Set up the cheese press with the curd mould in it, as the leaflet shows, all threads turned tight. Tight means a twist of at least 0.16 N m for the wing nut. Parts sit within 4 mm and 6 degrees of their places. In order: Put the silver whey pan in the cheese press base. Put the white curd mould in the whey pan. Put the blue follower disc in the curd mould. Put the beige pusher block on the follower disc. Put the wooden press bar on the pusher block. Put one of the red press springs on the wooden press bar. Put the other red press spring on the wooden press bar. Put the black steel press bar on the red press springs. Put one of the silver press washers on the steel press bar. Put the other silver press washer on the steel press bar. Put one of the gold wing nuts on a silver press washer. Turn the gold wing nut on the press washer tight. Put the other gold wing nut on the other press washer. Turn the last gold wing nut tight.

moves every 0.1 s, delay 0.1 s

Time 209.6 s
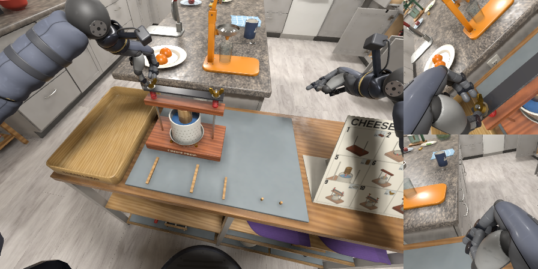C551 R591581363442572538555500583000t521544580i517547624m506543575r490540566l478539560e626594261 L464576367500600500466500406022t517470622i523433624m506433623r490459563l479460556e396557299 E502551

L499500499i500504500r500500497l501499498
L499500500500506500500t500491498i500503500m500504500r500500497l500499498
L499499502500514500500t499491498i500504499l500500498
L500500502500517500500i500505499m500503500r500499497l500500498
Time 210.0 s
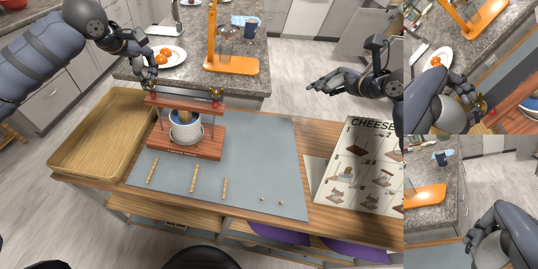C551 R591581363442572538555500583000t521544580i517547624m506543575r490540566l478539560e626594261 L464576367500600500460500409011t517464621i523438624m506438623r490459559l479459554e395557298 E502551

L500500502500517500500t499492498m500503500l500499498
L499500502500517500500
L500500501500517500500t497497499r499499499l500499499
L500501501500517499500t495500501i500503500m500499501r499499499
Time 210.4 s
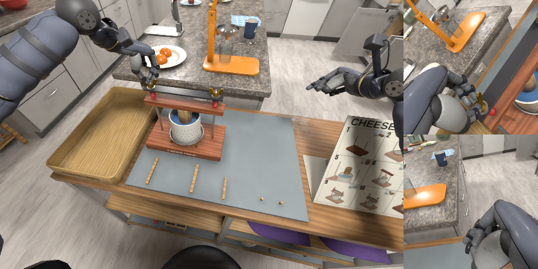C551 R591581363442572538555500583000t521544580i517547624m506543575r490540566l478539560e626594261 L464576367500600500438500422006t521461621i523438624m506442623r490458557l478458552e395558298 E502551

L500501501500517499500t494502501i500502500m500498501
L500501500500517500500t493504501i500501500m500497501r500499500
L500501500500517500500t494505501i500501500m500497501r500500501l501501501
L500501500500517500500i501500500r500501503l501501502e505497505
